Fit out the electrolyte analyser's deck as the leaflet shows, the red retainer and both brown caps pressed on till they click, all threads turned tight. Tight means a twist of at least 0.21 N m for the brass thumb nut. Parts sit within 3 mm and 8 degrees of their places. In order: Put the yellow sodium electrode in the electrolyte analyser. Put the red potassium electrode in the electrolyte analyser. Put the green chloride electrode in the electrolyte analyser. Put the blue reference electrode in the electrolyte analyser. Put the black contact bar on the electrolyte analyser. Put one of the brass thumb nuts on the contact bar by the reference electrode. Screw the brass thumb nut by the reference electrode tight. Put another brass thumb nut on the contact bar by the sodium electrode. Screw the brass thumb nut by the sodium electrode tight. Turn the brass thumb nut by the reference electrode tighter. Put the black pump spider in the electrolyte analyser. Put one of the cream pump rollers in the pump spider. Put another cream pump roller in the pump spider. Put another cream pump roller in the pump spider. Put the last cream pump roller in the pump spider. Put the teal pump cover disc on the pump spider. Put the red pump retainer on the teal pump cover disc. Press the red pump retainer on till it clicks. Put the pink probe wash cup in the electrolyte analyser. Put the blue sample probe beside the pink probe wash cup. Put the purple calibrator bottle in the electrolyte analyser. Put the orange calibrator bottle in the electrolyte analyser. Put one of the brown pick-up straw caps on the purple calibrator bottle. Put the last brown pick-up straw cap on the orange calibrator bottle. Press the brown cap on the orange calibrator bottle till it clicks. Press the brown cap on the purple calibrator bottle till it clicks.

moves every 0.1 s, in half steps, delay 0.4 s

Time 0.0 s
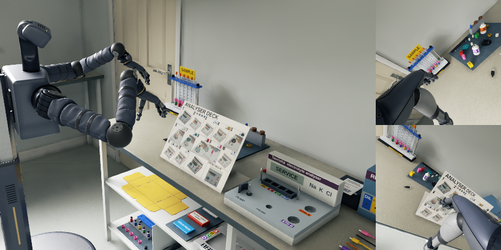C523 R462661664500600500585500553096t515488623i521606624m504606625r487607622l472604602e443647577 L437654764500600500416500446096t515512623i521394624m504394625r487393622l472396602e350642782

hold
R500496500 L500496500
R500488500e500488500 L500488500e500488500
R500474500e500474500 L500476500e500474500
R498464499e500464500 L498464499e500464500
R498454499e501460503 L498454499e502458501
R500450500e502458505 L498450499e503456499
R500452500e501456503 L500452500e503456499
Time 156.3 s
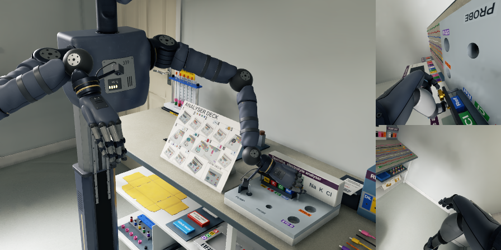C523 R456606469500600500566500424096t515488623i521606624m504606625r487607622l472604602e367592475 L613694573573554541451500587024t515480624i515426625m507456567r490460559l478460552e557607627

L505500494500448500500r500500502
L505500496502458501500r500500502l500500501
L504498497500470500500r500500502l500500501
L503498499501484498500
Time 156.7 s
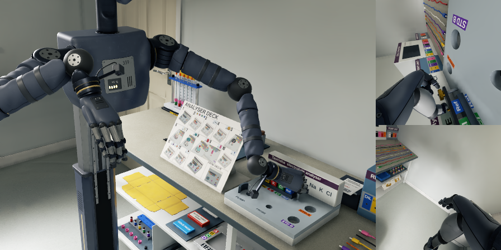C523 R456606468500600500566500424096t515488623i521606624m504606625r487607622l472604602e368592475 L613694573551554567420500560025t515481624i515426625m506457573r490460563l479462557e553612613

Ll500499501
L499500502500500500500
hold
hold
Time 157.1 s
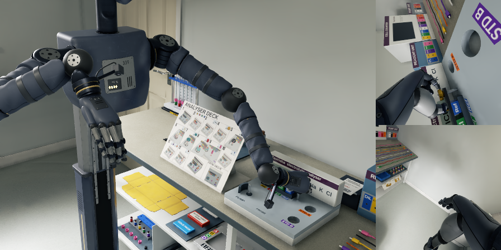C523 R456606468500600500566500424096t515488623i521606624m504606625r487607622l472604602e367592475 L613694573527555579405500532025t515481625i515426625m506456574r490460565l479462558e547617599

L501498498t500495500i500504500
Lt500494500i500505500
Li500505500
Lt500495500i500505500
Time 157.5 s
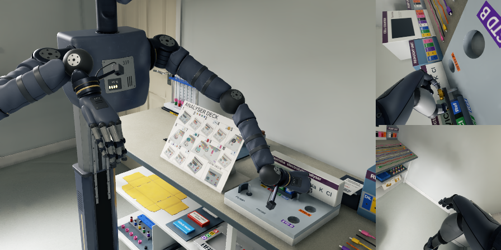C523 R456606468500600500566500424096t515488623i521606624m504606625r487607622l472604602e367592475 L613694573525554580405500530025t515481625i515426625m506456574r490459566l478461559e546618598

Lt500495500i500505500
Lt500495500i500505500
L500502500t500499500i500501500
Lt502481494i503518494m500500499r500500499l501500499
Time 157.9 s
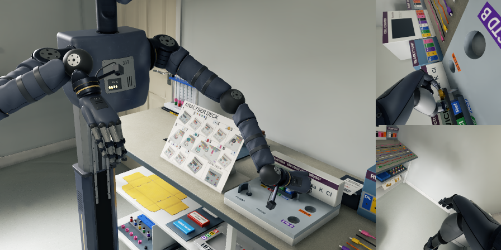C523 R456606468500600500566500424096t515488623i521606624m504606625r487607622l472604602e367592475 L613694573525554580405500530018t515476625i515430625m506456574r490460566l478461559e546618598

Lt504464484i506535484m500500497r500500497l501500497
Lt507454474i509544474
Lt506455475m500500497r500500497l501500497
Lt506455475i509544474m500500497r500500497l501500498
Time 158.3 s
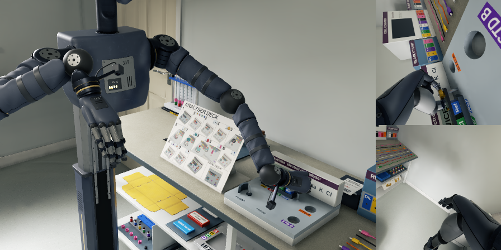C523 R456606468500600500566500424096t515488623i521606624m504606625r487607622l472604602e367592475 L613694573525554580405500530013t515473625i515433626m506456574r490460566l478461559e546618598

Lt506456475m500500497l500500498
L503500504500504500500m500500497r500500497l500500498
L503500504500508500500
L503500504500514500500m500500497r500499497l500499498
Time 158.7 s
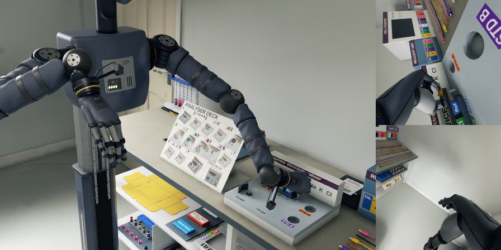C523 R456606468500600500566500424096t515488623i521606624m504606625r487607622l472604602e367592475 L613694572525554580405500530009t516469624i515434625m506456571r490460563l479461556e546618598

L502500505500520500500
L502500505500524500500t506457476i510546473m500500497l500499498e523480539
L502500505501530498500t505458476r499499498
L503500504499532497500
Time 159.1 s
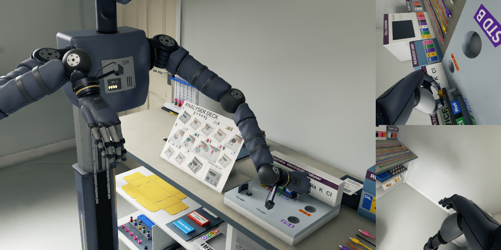C523 R456606468500600500566500424096t515488623i521606624m504606625r487607622l472604602e367592475 L613694572527554580405500532009t515468624i515433625m506456568r490460560l479461554e547618600

L501500503498532499500t505459477m500499499l500499499
L501500503500534500500
L502500501500534500500
L502500501500534500500r500499500
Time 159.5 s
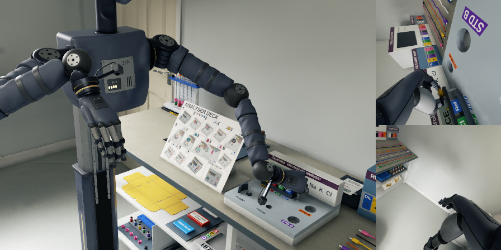C523 R456606469500600500566500424096t515488623i521606624m504606625r487607622l472604602e367592475 L612694573541554574412500548008t516468623i515433625m506456564r490459557l479459552e551614607

L502500501498534499500e512478538
L502500501498534499500
L502500501500534500500
L500500500500534500500
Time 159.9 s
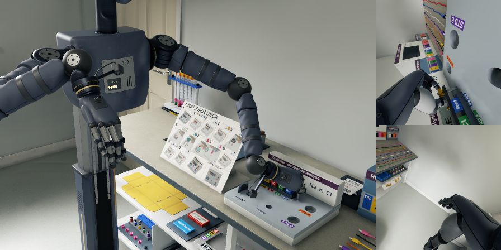C523 R456606469500600500566500425096t515488623i521606624m504606625r487607622l472604602e367592475 L612694574556554562426500567008t517467623i515432625m506455563r490458556l478459551e554611617

L500500500498534499500t503460478i510548472
L500500500498534499500
L500500500500534500500
L501500498500530500500
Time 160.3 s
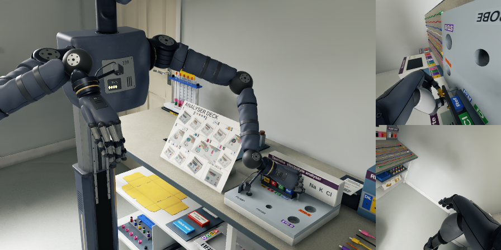C523 R456606469500600500566500425096t515488623i521606624m504606625r487607622l472604602e367592475 L612694574568554550441500581008t517467623i515432625m506455563r490457556l478458551e557607625

L501500498500522500500
L502500496498514499500
hold
Lt502461479i510549471
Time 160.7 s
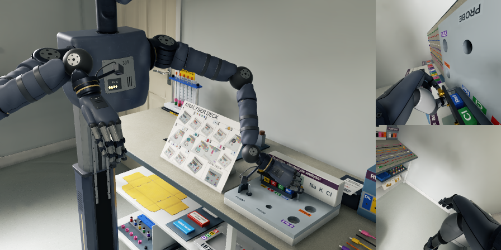C523 R456606469500600500566500425096t515488623i521606624m504606625r487607622l472604602e367592475 L612694574578554531464500593008t517466623i515432625m506455563r490457556l478458551e557605633

hold
Lt501470486i508539482
L501498494t500489496i502515496
Lt500501500i500499500
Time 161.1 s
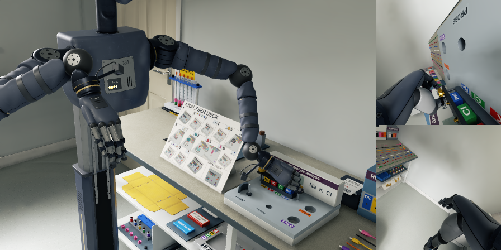C523 R456606469500600500566500424096t515488623i521606624m504606625r487607622l472604602e367592475 L612694575581554523473500596008t517466623i515432625m506455563r490457556l478458551e557604636

Lt500501500i500497500
L502498496500500500500t500501500i500496500
L504500497500490500500t500502500i500495500e502500483
L505500496500478500500t499510500i500494500m500501505r500501502l500501504e502504470
R503500499 L505500494500462500500t498512500i500498500m500502507r500502506l500501503
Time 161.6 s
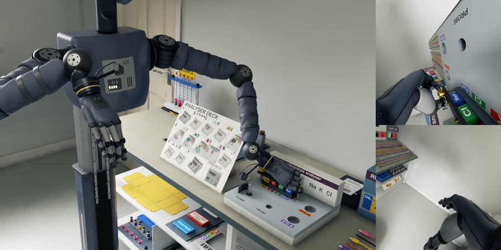C523 R456606469500600500566500424096t515488623i521606624m504606625r487607622l472604602e367592475 L612694574581554522473500596010t517469623i515432625m506455563r490457556l478458551e557604636

L505500491500452500500t498509501m500502508r500500505l501502506
L502500492500446500500t499503501m500500506r500501503l500500503
L504500493500446500500m500499504r500500502l500500503
L503500495502446501500t500498500r500500502l500500502
